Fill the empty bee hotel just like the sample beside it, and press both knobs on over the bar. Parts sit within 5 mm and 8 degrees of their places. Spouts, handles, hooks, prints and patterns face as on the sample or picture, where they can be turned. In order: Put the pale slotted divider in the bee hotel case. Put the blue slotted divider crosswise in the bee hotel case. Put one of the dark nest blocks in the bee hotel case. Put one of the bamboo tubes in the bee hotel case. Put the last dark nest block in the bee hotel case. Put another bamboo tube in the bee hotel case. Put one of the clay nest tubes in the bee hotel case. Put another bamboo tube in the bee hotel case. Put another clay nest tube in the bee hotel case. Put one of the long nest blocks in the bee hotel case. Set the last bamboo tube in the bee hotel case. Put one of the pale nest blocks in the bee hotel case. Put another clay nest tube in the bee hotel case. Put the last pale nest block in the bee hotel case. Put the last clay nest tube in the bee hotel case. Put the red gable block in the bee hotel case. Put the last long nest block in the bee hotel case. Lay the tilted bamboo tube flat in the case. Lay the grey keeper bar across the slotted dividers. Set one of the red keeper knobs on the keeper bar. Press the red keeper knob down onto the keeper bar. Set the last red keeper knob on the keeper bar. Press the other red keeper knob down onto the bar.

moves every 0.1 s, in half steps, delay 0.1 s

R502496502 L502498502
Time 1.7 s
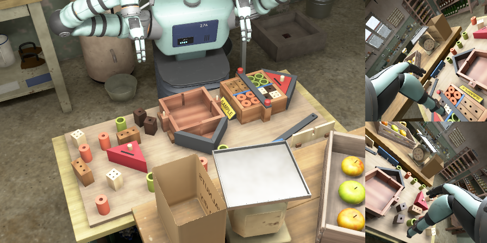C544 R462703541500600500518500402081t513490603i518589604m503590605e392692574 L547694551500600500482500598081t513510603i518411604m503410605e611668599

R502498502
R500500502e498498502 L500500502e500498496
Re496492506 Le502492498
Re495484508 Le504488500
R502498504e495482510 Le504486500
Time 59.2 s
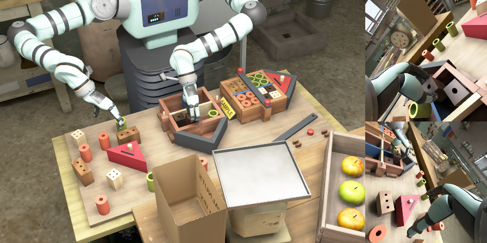C544 R436732489500600500588500453081t513490603i518589604m503590605e364688550 L503755515501600500464501593033t513485605i520439605m506439606e559688569

Lt500502500i500498500m500498500
L502498504t500502500i500498500m500497500
Lt500501500i500497500m500497500
Li500498500
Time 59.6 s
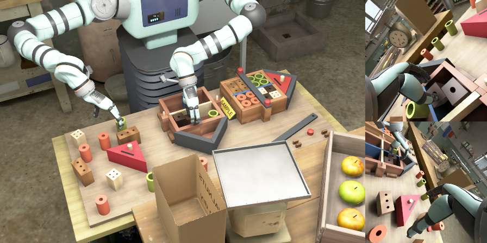C544 R436732489500600500588500453081t513490603i518589604m503590605e364688550 L503757515501600500464501593038t513487605i520436605m506436606e559689569

hold
hold
L496482502t500503500i500496500m500496500
L488466503500504500500
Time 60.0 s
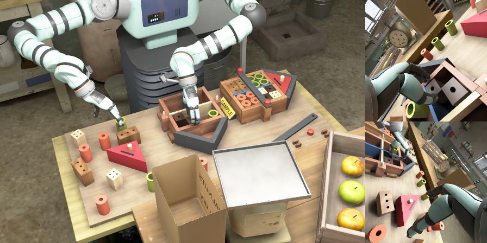C544 R436732489500600500588500453081t513490603i518589604m503590605e364688550 L503755515501600500464501593040t513487605i520434606m506434606e558688569

L457464507500518500500t500503500
L427468508500530500500
L411478509500536500500
L407486511500536500500
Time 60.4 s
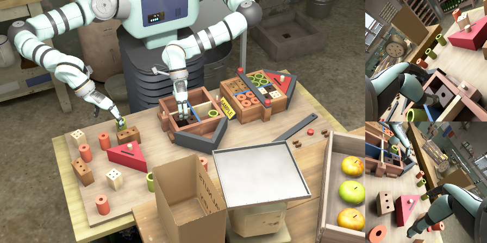C544 R436732489500600500588500453081t513490603i518589604m503590605e364688550 L489749516501600500482500598046t512490605i520431605m506431606e552686567

L407492511500536502500
L409494511500538502500
L411496509500538502500e446510494
L409498509500536502500
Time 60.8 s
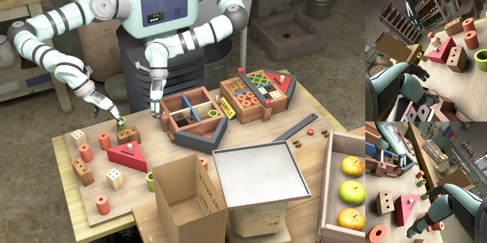C544 R436732489500600500588500453081t513490603i518589604m503590605e364688550 L471749517501600500507500600046t512490605i520431605m506431606e543688565

L407500511498536502500
L407506511498538502500
L409514511500538502500e430504502
L417520509500534502500e431502506
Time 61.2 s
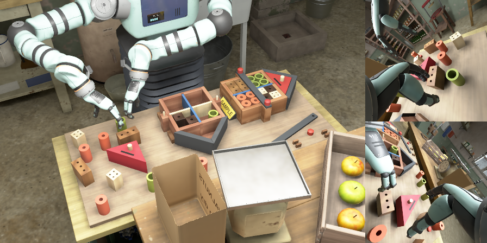C544 R436732489500600500588500453081t513490603i518589604m503590605e364687550 L450750519501600500534500594046t512490605i520431605m506431606e530691564

L443522505498524502500
L472522504500512502500
L490516503
L500506502
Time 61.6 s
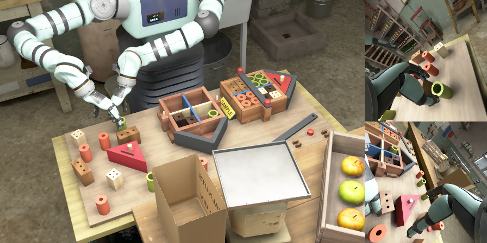C544 R436732489500600500588500453081t513490603i518589604m503590605e364688550 L439755520500600501548499588046t512490605i520431605m506431606e519693566

L502500502498500500500
hold
hold
hold
L502508504
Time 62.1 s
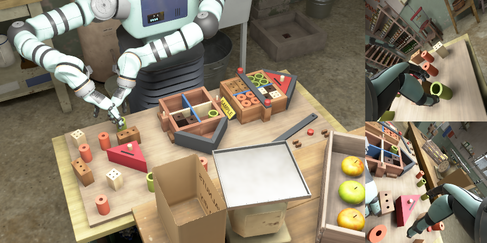C544 R436732489500600500588500453081t513490603i518589604m503590605e364688550 L439756520500600500548500588046t512490605i520431605m506431606e518694566

L502520504t500497500i500503500m500503500
L502524504t500494500i500505500m500505500
L502522504i500505500m500505500
L502512504t500495500i500505500m500506500
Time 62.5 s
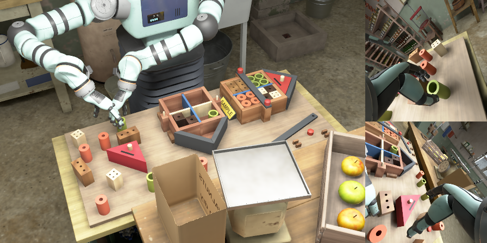C544 R436732489500600500588500453081t513490603i518589604m503590605e364688550 L439761520500600500548500588039t513486605i520435606m506434606e518698567

Lt500496500i500505500m500506500
Lt500496500i500506500m500506500
Lt500501500i500501500m500506500
Lt500497499i500502499m500502499
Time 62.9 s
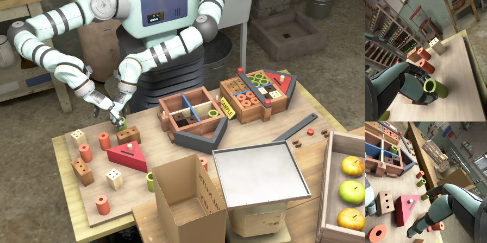C544 R436732489500600500588500453081t513490603i518589604m503590605e364688550 L439762520500600500548500588031t512484605i520439606m506440606e517698567

Lt501491498i499503499m500502498
L502494502t501491499m500501499
L502482502t501494499
L504464504t500493499
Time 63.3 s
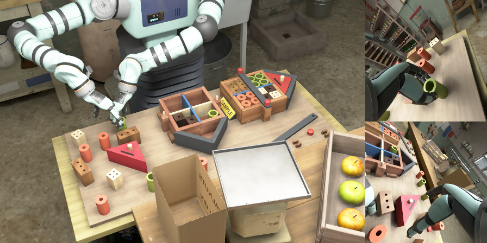C544 R436732489500600500588500453081t513490603i518589604m503590605e364688550 L439761520500600500548500588031t513483604i520439605m506440605e518697566

L514438505t500492499i500504499m499504499e519458491
L528418506e531426490
L553420510t501491498i500505499e555422492
L573430514t501490498i499506499m500505498e575440496
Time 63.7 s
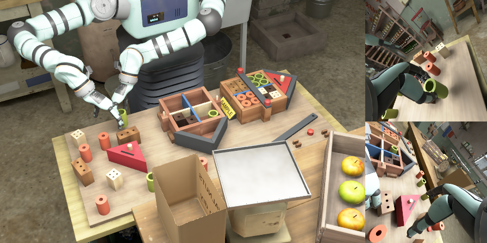C544 R436732489500600500588500453081t513490603i518589604m503590605e364687550 L443748520500600499548501588030t512483604i520439605m505441605e526684564

L589448515t501489498e588458501
L597462516i499507499e596482506
L601474516
L603484516
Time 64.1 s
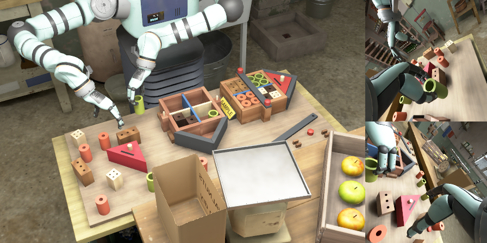C544 R436732489500600500588500453081t513490603i518589604m503590605e364688550 L462738523500600499548501588029t512483604i520440605m505441605e547678566

L605490519
L605496519
L605500519
L605502517
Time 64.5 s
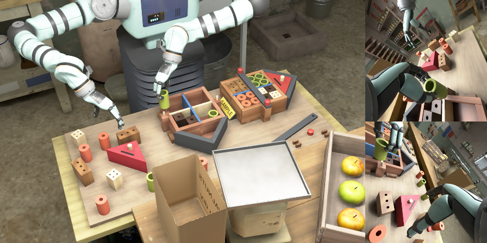C544 R436732489500600500588500453081t513490603i518589604m503590605e364688550 L485736526500600499548501588029t512483604i520440605m505441605e568677573

L605504517
L603506516
L599510516
L591516515
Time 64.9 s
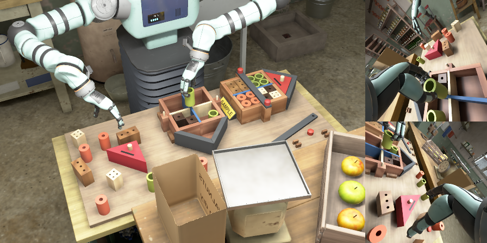C544 R436732489500600500588500453081t513490603i518589604m503590605e364688550 L505738529500600499548501588029t512483604i520440605m505441605e581678582

L563520513
L536520507
L516512503
L504504502
